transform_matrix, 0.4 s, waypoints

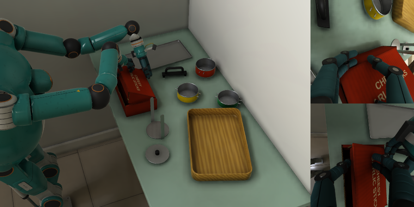R 520 163 904, 26 38 -89, 96 3 29, 47, tips 0 -33 145, 12 31 147, -12 31 147. L 636 154 860, 15 -54 -83, -21 -84 51, 22, tips 0 20 146, 12 -19 147, -12 -19 147. Base. Camera 291 -1271 2151, 18 68 -71, 96 -28 -2
right matrix: -0.141 0.956 0.259 0.520 0.926 0.034 0.376 0.163 0.350 0.293 -0.890 0.904; gripper: 0.047; thumb: 0.000 -0.033 0.145; index: 0.012 0.031 0.147; middle: -0.012 0.031 0.147
left matrix: 0.967 -0.206 0.151 0.636 -0.094 -0.837 -0.539 0.154 0.238 0.506 -0.829 0.860; gripper: 0.022; thumb: 0.000 0.020 0.146; index: 0.012 -0.019 0.147; middle: -0.012 -0.019 0.147
base: 0.000 0.000 0.000

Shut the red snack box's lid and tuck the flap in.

right matrix: -0.202 0.890 0.408 0.514 0.924 0.035 0.381 0.162 0.325 0.454 -0.829 0.884; gripper: 0.032; thumb: 0.000 -0.029 0.145; index: 0.012 0.031 0.146; middle: -0.012 0.030 0.147
left matrix: 0.967 -0.204 0.150 0.635 -0.093 -0.837 -0.539 0.154 0.236 0.507 -0.829 0.859
base: 0.000 0.000 0.001
